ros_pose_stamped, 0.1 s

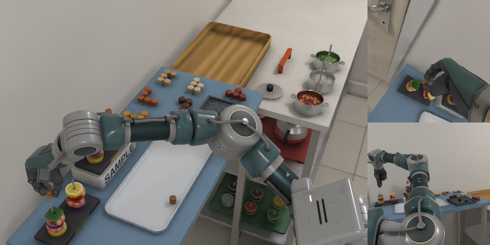R 664 79 153, 1 0 -100, 99 15 1, 11, tips 15 32 124, 24 59 125, 6 57 125, -10 41 61, -21 40 55. Base. Camera 27 513 957, 42 -64 -65, -83 -55 0
pose: {position: {x: 0.6635, y: 0.0789, z: 0.1525}, orientation: {x: 0.652, y: 0.758, z: 0.004, w: 0.003}}
gripper: {position: 0.0108}
thumb: {thumb_x: 0.0150, thumb_y: 0.0323, thumb_z: 0.1245}
index: {index_x: 0.0238, index_y: 0.0588, index_z: 0.1250}
middle: {middle_x: 0.0063, middle_y: 0.0573, middle_z: 0.1251}
ring: {ring_x: -0.0098, ring_y: 0.0410, ring_z: 0.0611}
little: {little_x: -0.0213, little_y: 0.0402, little_z: 0.0552}
base: {forward: 0.0000, left: 0.0000, turn_left: 0.000}

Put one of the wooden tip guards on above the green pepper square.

pose: {position: {x: 0.6646, y: 0.0834, z: 0.1350}, orientation: {x: 0.652, y: 0.758, z: 0.004, w: 0.003}}
gripper: {position: 0.0000}
thumb: {thumb_x: 0.0151, thumb_y: 0.0351, thumb_z: 0.1240}
index: {index_x: 0.0235, index_y: 0.0572, index_z: 0.1251}
middle: {middle_x: 0.0063, middle_y: 0.0557, middle_z: 0.1249}
ring: {ring_x: -0.0098, ring_y: 0.0410, ring_z: 0.0622}
little: {little_x: -0.0206, little_y: 0.0398, little_z: 0.0563}
